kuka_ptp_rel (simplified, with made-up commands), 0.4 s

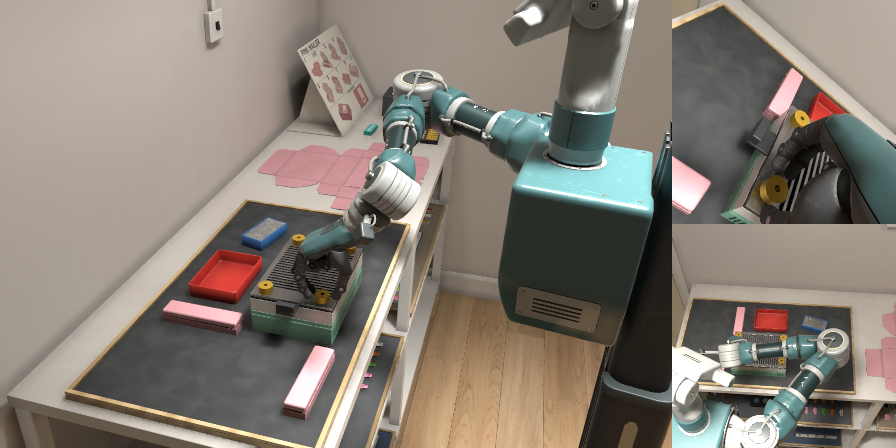R joints 94 30 -101 134 49 -86 100, 407 24 116, 0 1 -100, 99 16 0, 32, tips 15 23 124, 24 69 125, 6 69 125, -10 40 66, -22 40 59. Torso joints 645. Base. Camera 20 855 743, 35 -81 -48, -91 -41 2

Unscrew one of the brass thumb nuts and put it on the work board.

PTP_REL {A1 -1.12, A2 -6.48, A3 1.10, A4 -2.99, A5 4.40, A6 -12.50, A7 16.66}
GRIP(20.5)
SET_thumb({thumb_x 0.1, thumb_y 3.3, thumb_z 0.0})
SET_index({index_x 0.0, index_y -5.5, index_z 0.0})
SET_middle({middle_x 0.0, middle_y -6.5, middle_z 0.0})
